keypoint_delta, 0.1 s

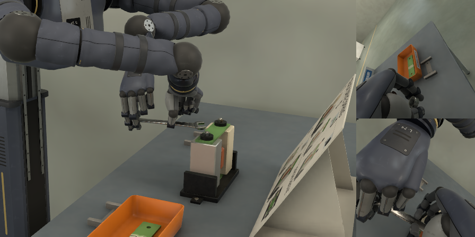R 0 432 1242, -10 99 11, 14 -9 99, 2, tips 18 34 106, 18 57 108, 7 45 64, -10 42 58, -22 41 53. L -86 432 1252, 14 99 -2, 14 0 99, 7, tips 15 -36 125, 24 -58 125, 6 -58 125, -10 -40 66, -22 -39 59. Base. Camera 585, 1 32 95, 100 -3 0

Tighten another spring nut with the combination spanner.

R492500482500500504499501495t500503498i501497499m500500500r500500500l500500500 L492501483499501495500500504t499500500i500499501m500500500r500500500l500500500 B500500500
